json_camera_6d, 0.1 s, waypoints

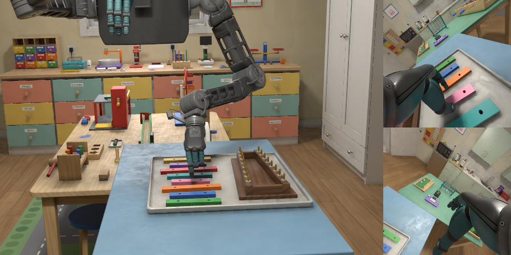R -169 -251 1268, 2 97 24, 6 24 -97, 96, tips 15 -12 123, 21 106 124, 4 106 125, -13 107 122. L 1 137 1551, 2 97 23, -2 -23 97, 25, tips 15 -19 124, 16 -74 126, 6 -43 75, -10 -40 66. Camera 555, -2 -97 -24
{"right": {"position": [-0.169, -0.251, 1.268], "rotation": [0.998, -0.037, 0.052, 0.059, 0.238, -0.969], "gripper": 0.096, "thumb": [0.015, -0.012, 0.123], "index": [0.021, 0.106, 0.124], "middle": [0.004, 0.106, 0.125], "ring": [-0.013, 0.107, 0.122]}, "left": {"position": [0.001, 0.137, 1.551], "rotation": [-0.999, 0.027, -0.017, -0.023, -0.234, 0.972], "gripper": 0.025, "thumb": [0.015, -0.019, 0.124], "index": [0.016, -0.074, 0.126], "middle": [0.006, -0.043, 0.075], "ring": [-0.010, -0.040, 0.066]}}

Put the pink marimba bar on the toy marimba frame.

{"right": {"position": [-0.169, -0.251, 1.268], "rotation": [0.998, -0.036, 0.052, 0.059, 0.238, -0.969], "gripper": 0.096, "thumb": [0.015, -0.012, 0.123], "index": [0.021, 0.106, 0.124], "middle": [0.004, 0.106, 0.125], "ring": [-0.013, 0.107, 0.122]}, "left": {"position": [-0.003, 0.144, 1.555], "rotation": [-0.999, 0.027, -0.017, -0.023, -0.234, 0.972], "gripper": 0.024, "thumb": [0.015, -0.019, 0.124], "index": [0.015, -0.074, 0.126], "middle": [0.006, -0.043, 0.074], "ring": [-0.010, -0.040, 0.067]}}
